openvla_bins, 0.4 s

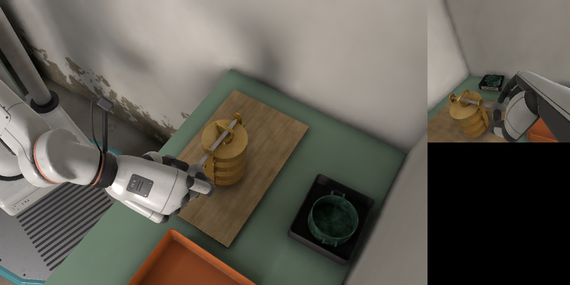R -40 64 842, 42 -1 91, 81 45 -37, 10, tips 25 44 155, 25 86 157, 9 64 89, -14 61 79, -31 60 72. Base. Camera 908, -3 -54 -84

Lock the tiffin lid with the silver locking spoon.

129 126 129 128 128 128 0 128 128 128 128 128 128 128 128 128 128 128 128 128 128 128 128 128 128
